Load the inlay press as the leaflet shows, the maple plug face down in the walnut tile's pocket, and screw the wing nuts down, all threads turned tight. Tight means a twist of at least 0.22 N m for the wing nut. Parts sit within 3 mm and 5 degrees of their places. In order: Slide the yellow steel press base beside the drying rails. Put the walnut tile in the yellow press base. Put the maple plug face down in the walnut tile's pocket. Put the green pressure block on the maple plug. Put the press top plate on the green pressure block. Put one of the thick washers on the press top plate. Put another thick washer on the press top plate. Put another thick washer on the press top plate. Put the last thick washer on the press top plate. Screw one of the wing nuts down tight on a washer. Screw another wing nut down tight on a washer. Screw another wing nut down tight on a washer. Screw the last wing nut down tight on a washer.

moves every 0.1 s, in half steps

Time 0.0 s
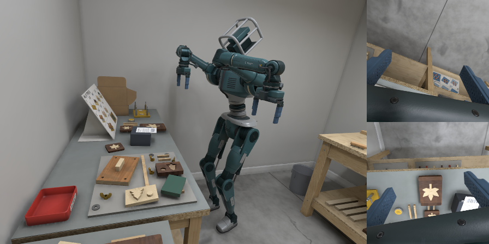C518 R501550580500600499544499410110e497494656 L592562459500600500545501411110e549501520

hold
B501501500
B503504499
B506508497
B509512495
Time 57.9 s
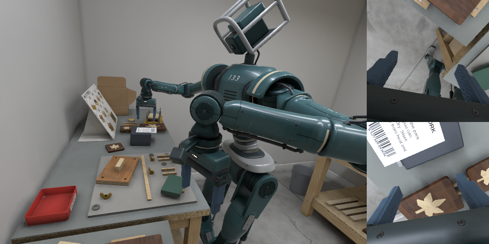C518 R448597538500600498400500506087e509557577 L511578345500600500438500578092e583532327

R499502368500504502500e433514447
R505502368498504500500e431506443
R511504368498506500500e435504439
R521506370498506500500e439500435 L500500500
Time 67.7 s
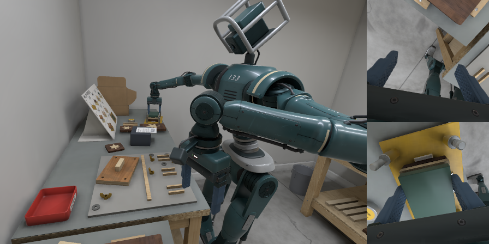C518 R449613619498600499600502504071e513538585 L511578345500600500438500578092e583532327

hold
hold
R500500500498500500515
hold
hold
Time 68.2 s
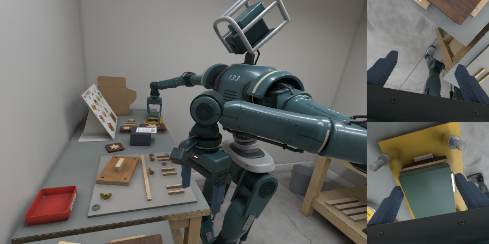C518 R449613619498600498600502504086e513538585 L511578345500600500438500578092e583532327

hold
R498482492502496500500
R494452480502488500500
R486442454500474502485
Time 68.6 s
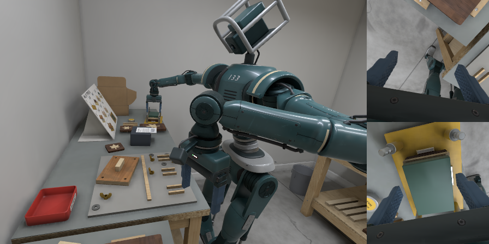C518 R448606616498600499599502510086e515535586 L511578345500600500438500578092e583532327

R473456416500456500500
R465476388500446500473
R459490376500442500500
R459498376500442500477
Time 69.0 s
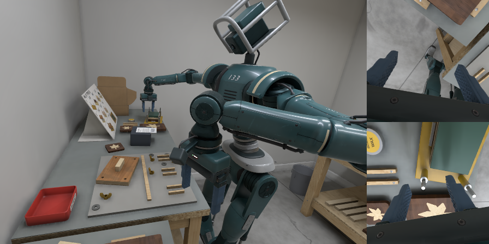C518 R441601596498600499590502544056e516534586 L511578345500600500438500578092e583532327

R461500374500440500500
R459500376500440500500e460518478
R459502376500442500500e450522471
R459500376500442500500
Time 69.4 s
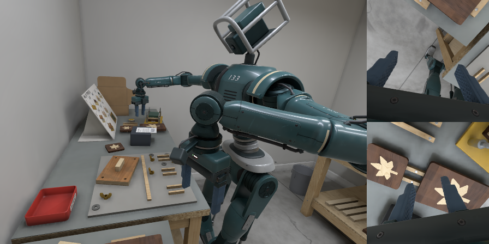C518 R432601568498600499561502579042e507538582 L512578345500600500438500578092e583532327

R461502376500442500500
R461500374500442500500
R465502374500442500500
R473502374500442500500
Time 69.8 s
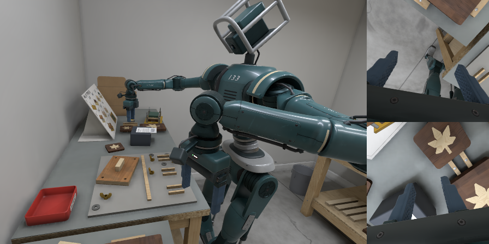C518 R423601538499600499516501599042e494545571 L511578345500600500438500578092e583532327

R483504372500442500500
R493504370500442500500
R505506370500442500500
R515508372500442500500
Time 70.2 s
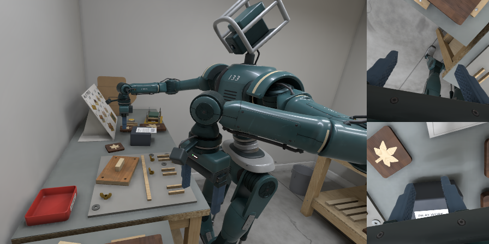C518 R422603509499600499472500596042e483549558 L511578345500600500438500578092e583532327

R521508372500442500500
R525508372500440500500
R527508374500440500500
R527508374500442500500
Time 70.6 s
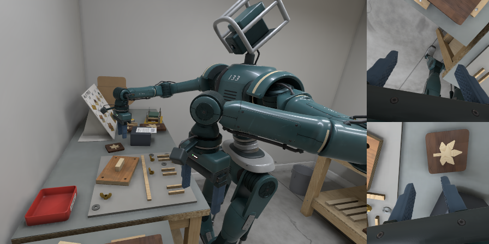C518 R427604485499600500437500577042e476551543 L511578345500600500438500578092e583532327

R527508372500442500500
R527510372500442500500
R527510374500442500500
R525508378500444500500
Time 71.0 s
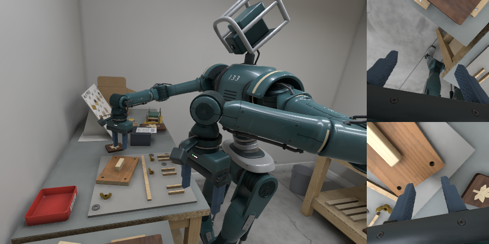C518 R433606454499600500407499537042e471552522 L511578345500600500438500578092e583532327

R525508382500446498500
R523506394500452498500
R519504410500458500500
R513504440498472502500
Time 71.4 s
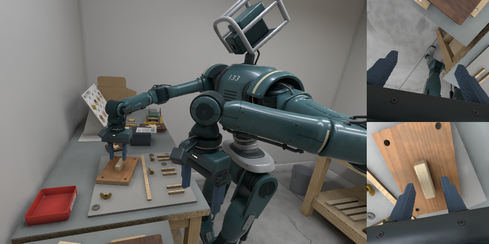C518 R437608434500600501400500507042e472551500 L511578345500600500438500578092e583532327

R506502474498488502500
hold
hold
hold
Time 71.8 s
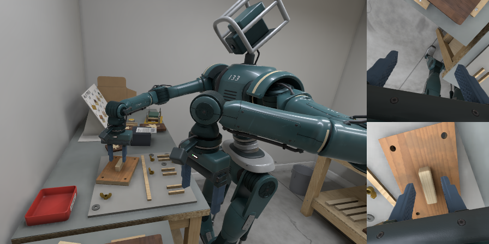C518 R438608431499600500400499501042e472551498 L511578345500600500438500578092e583532327

R502524498498500498500
R504548496
R504546498
R502528498
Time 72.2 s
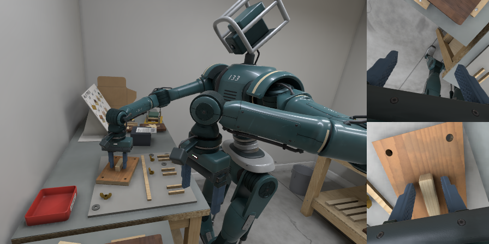C518 R438616430500600499400500501042e473554497 L511578345500600500438500578092e583532327

R500514500
R500508500
R500504500
R500502500
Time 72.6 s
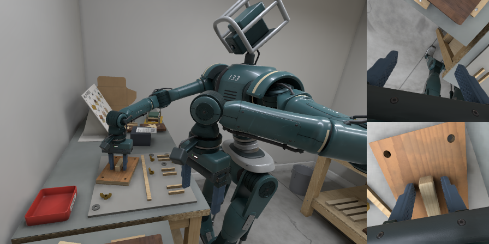C518 R438617430500600499400500501042e474555496 L511578345500600500438500578092e583532327

R500500500500500500471
hold
R500500500
hold
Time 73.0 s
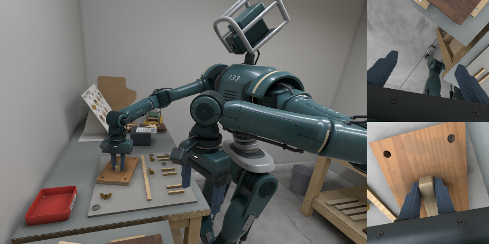C518 R438617430500600499400500501020e474555496 L511578345500600500438500578092e583532327

hold
hold
R500498500
R500484500
R500468500500500500490
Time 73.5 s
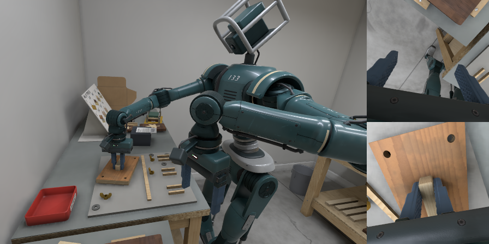C518 R438616430500600499400500501020e474554497 L511578345500600500438500578092e583532327

R498452500
R500448500
R500464500
hold
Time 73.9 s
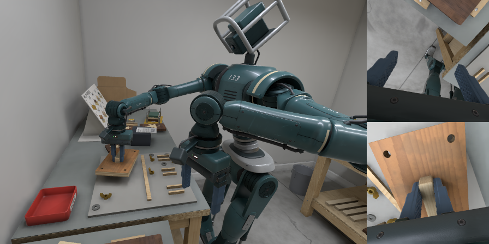C518 R438607430500600499400500501020e472550498 L511578345500600500438500578092e583532327

hold
R500498500
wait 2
R496486528500516500500
R493472558500534500500
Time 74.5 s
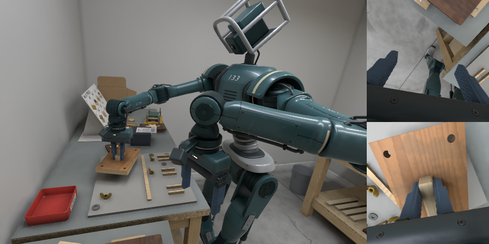C518 R438606434500600499400500510020e471550500 L511578344500600500438500578092e583532327

R489462584502546500500
R489458596502552500500
R489458598502552498500
R489460592502550498500
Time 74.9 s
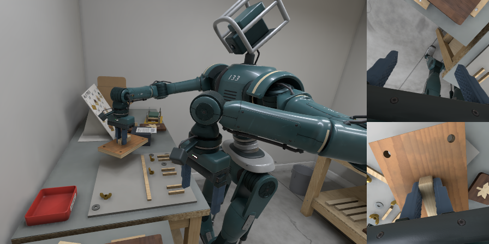C518 R435597454500600499411501546020e470548519 L511578345500600500438500578092e583532327

R491464580502544500500
R493472564502534500500
R496484536502520500500
hold
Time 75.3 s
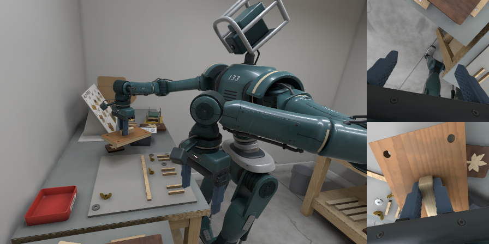C518 R434592465500600500423500564020e471547530 L511578345500600500438500578092e583532327

R500498500
hold
hold
B500496496
B500490489
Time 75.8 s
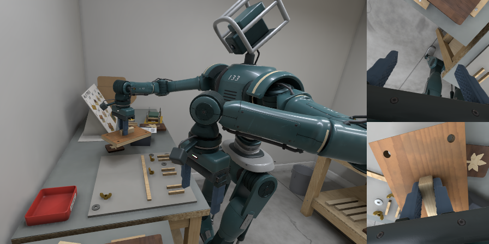C518 R434592466500600500423500564020e471547531 L511578345500600500438500579092e583532327

B499483482
B498477475
B498472470
B498469466
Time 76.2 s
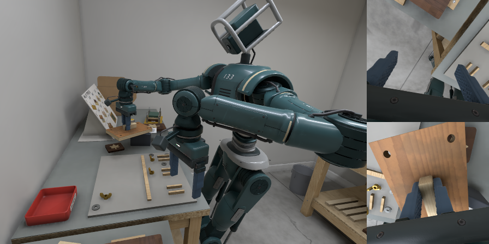C518 R433592485500600500428500569020e474547547 L501578359500600500444500583092e571532336

B498467464
B498466463
B498467464
B498470466
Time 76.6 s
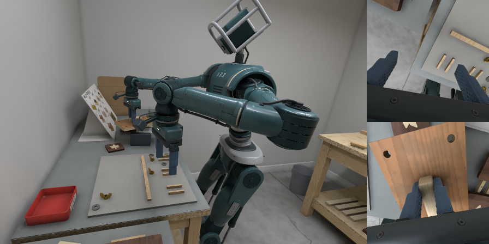C518 R433593515500600500436500577020e482547572 L487578382500600500454500589092e555532351

B498474470
B499479476
B500484483
B500491490
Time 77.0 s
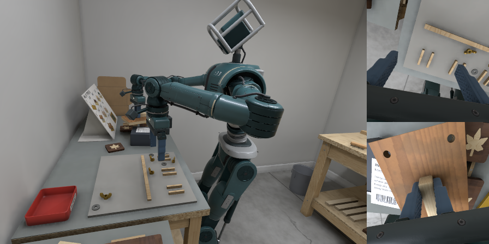C518 R436593535500600500442500581020e488547588 L479578399500600500460500592092e544532363

hold
hold
hold
hold
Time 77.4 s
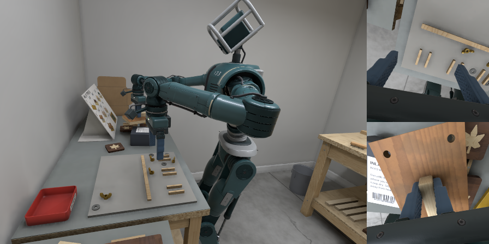C518 R436592536500600500442500582020e489547589 L479578399500600500461500592092e543532363

hold
R516496534500526500500
R533494570500554500500
R543492600500572500500
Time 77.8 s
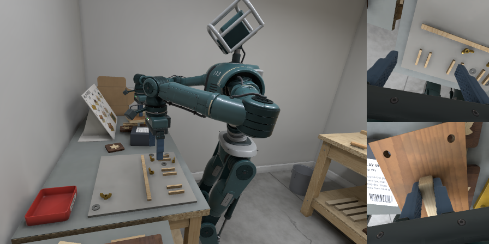C518 R439592543500600500459500591020e493547596 L479578399500600500461500592092e543532363

R549490612500584500500
R553490617500590500500
R555490619500590500500
R555492621500590500500
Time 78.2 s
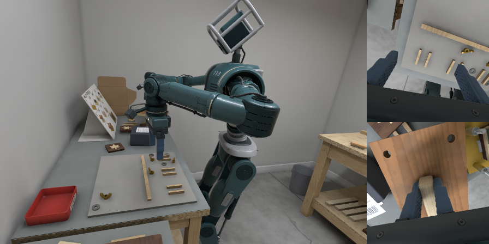C518 R451590568499600499524501597020e510546615 L479578399500600500461500592092e543532363

R555492621498592500500
R553490619498592500500
R553490619500590498500
R553494615500586498500
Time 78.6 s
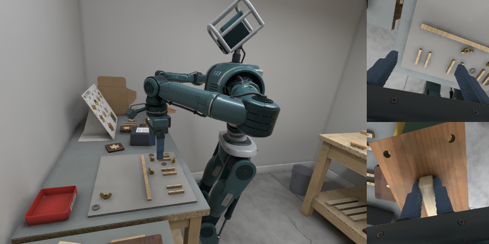C518 R461589591499600498575502566020e531540627 L479578400500600500461500592092e543532363

R549500606500582500500
R539514584500570500500
R527524560500556500500
R514518532500532498500
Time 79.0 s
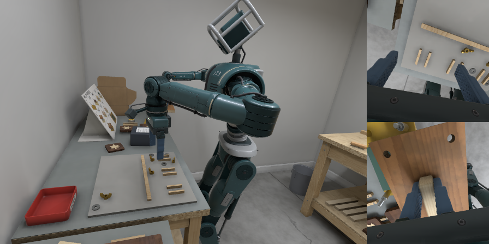C518 R471592613498600499600502509020e545533631 L479578400499600500461500592092e543532363

hold
hold
hold
hold
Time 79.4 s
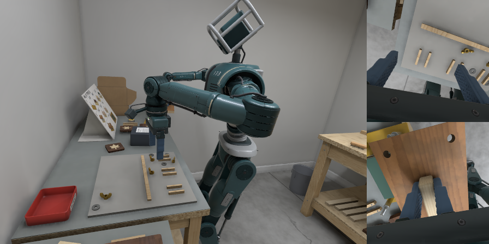C518 R472593614499600499600501505020e546533631 L479578399500600500461500592092e543532363

R500498500498500502500
R484498502
R454500506500500500500
R430502511500500498500
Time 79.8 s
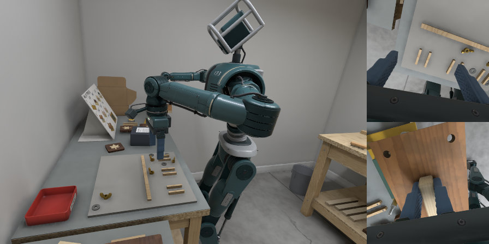C518 R468593615498600498600502505020e542535631 L479578400499600500461500592092e543532363

R420502513
R426502511e434522477
R438502509
R456506506
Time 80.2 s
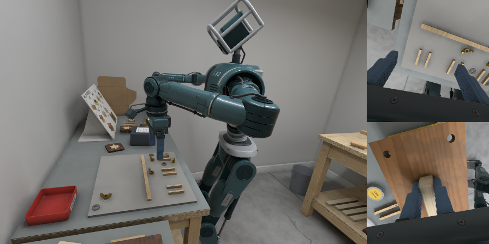C518 R451594618499600498600501505020e527541626 L479578399500600500461500592092e543533363

R480512504
R496512502
R502508500
R502506498
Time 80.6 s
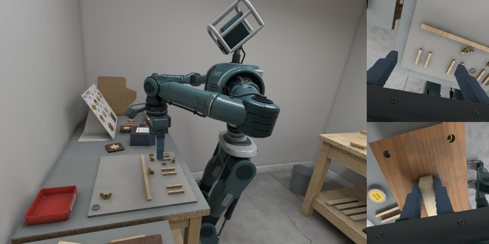C518 R449597618499600498600501505020e525542625 L479578400499600500461500592092e543533363

R500508500
R500506500
hold
hold
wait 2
